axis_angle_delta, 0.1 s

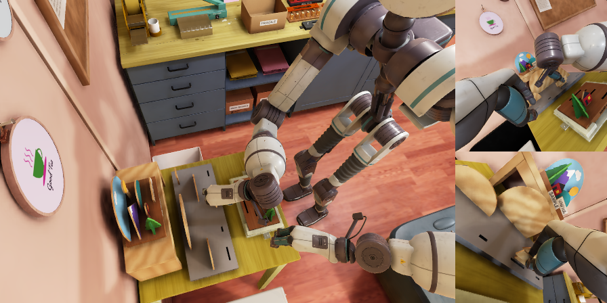R 680 60 64, 4 -49 -87, 94 -27 20, 0, tips 21 47 152, 25 67 154, 8 54 87. L 557 318 147, 35 -32 -88, -77 44 -46, 13, tips 21 -41 153, 30 -74 155, 6 -75 154. Base. Camera 818 464 1039, -23 -48 -85, -91 41 1

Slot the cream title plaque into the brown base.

right position: -0.4 -0.9 1.2; rotation: 0.00 0.00 1.00 10.0; thumb: 0.1 0.8 -0.3; index: 0.2 -1.0 -0.3; middle: 0.1 0.0 -0.4
left position: 0.0 0.0 0.0; gripper: 1.3; thumb: 0.0 0.0 0.0; index: 0.0 0.0 0.0; middle: 0.0 0.1 0.0
base: 0.0 0.0 0.0
